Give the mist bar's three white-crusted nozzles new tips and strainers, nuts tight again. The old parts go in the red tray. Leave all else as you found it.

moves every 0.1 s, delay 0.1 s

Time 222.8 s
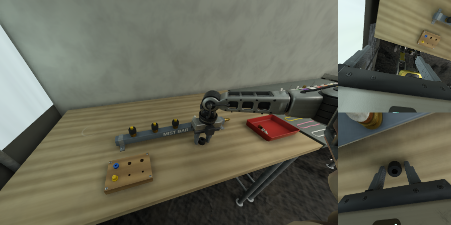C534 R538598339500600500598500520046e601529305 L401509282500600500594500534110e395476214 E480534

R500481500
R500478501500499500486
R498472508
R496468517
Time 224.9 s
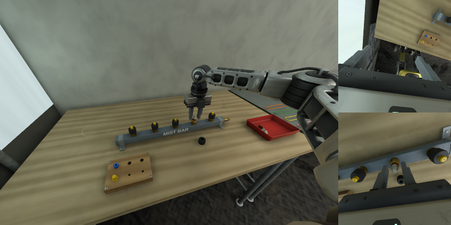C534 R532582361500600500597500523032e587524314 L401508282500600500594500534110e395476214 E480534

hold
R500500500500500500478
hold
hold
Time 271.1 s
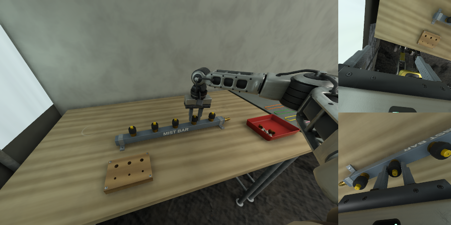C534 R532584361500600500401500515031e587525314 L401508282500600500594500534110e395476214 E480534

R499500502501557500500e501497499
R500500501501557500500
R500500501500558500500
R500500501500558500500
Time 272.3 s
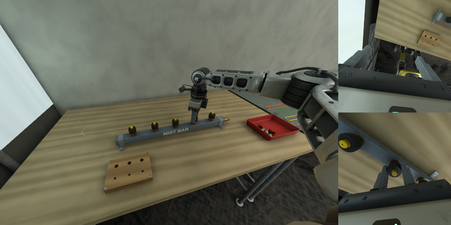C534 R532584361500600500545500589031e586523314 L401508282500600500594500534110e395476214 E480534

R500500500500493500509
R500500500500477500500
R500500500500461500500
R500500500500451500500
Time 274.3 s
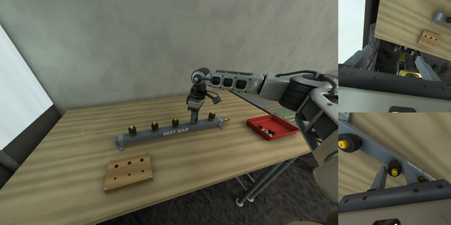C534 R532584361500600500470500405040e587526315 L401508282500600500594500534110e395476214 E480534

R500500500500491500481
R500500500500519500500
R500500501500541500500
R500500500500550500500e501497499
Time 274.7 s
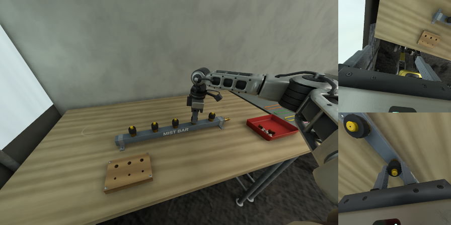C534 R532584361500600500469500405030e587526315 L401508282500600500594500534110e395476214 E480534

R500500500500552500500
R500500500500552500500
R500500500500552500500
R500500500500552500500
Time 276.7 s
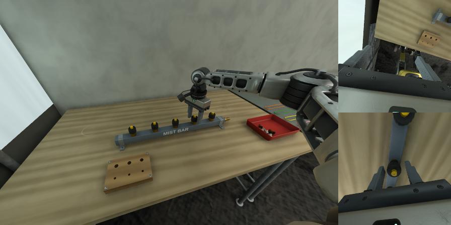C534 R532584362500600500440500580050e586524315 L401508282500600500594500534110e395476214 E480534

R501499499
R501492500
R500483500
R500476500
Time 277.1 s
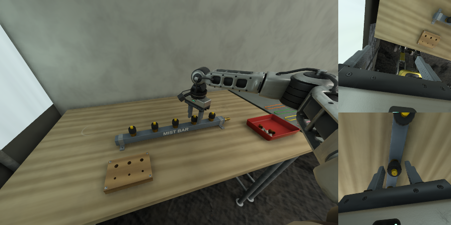C534 R532581362500600500440500580050e586523314 L401508282500600500594500534110e395476214 E480534

R498473498500500500540
R492470490500500500540
R484469480500500500540
R475472470500500500520
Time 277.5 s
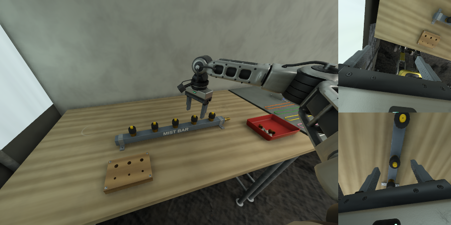C534 R530569359500600500440500580101e586519314 L401508282500600500594500534110e395476214 E480534

R470476464
R469479462e490485502
R471481465
R478490474
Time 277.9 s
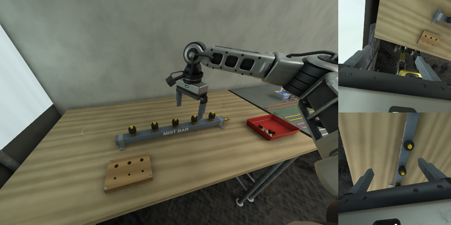C534 R518559344500600501440500580110e582513315 L401508282500600500594500534110e395476214 E480534

R487500484
R494504493
hold
hold
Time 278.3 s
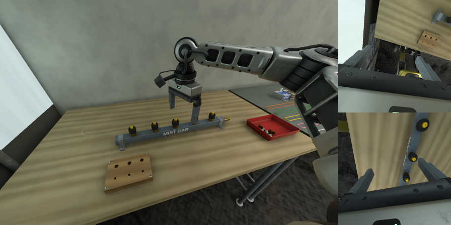C534 R512559338500600500440500580110e580513315 L401508282500600500594500534110e395476214 E480534

hold
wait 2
R501500500
hold
hold
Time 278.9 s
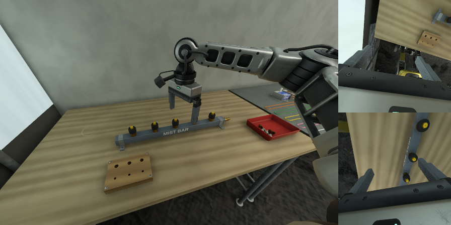C534 R513559338500600500440500580110e581513315 L401508282500600500594500534110e395476214 E480534

hold
hold
hold
hold
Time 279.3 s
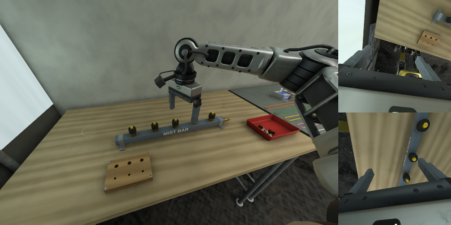C534 R513559338500600500440500580110e581513315 L401508282500600500594500534110e395476214 E480534

hold
hold
hold
hold
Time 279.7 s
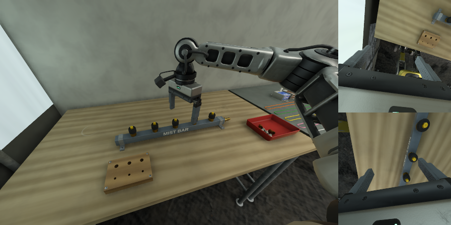C534 R513559338500600500440500580110e581513315 L401508282500600500594500534110e395476214 E480534

done
